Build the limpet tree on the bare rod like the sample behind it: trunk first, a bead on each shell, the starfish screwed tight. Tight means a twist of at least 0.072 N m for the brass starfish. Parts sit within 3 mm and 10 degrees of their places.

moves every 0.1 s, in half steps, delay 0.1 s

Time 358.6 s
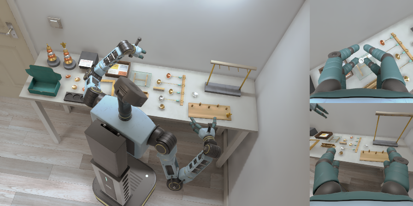C557 R590833438493534594600500508112t519434631i519566631m481566631r481434631e556877363 L495839565541574554580500440008t519512631i519488631m481487631r481513631e426851517

B484532578
B485531575
B486529571
B487527565
Lr500490497 B489524557
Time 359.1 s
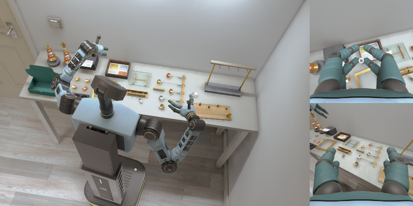C557 R557833471465534587593500537112t519434631i519566631m481566631r481434631e546877392 L428839564523574563594499467008t519512631i519488631m481487631r481513631e373851494

B491520547
Lm500510497 B493515537
Lm500510496 B495510526
Lr500490496 B498506515
hold
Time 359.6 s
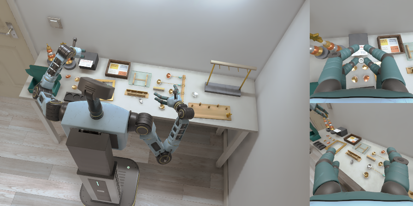C557 R541833481455534582588500548112t519434631i519566631m481566631r481434631e540877401 L402839557515574566598499478008t519512631i519488631m481487632r481513632e356851483

hold
Lm500511496
hold
hold
Lr500490495
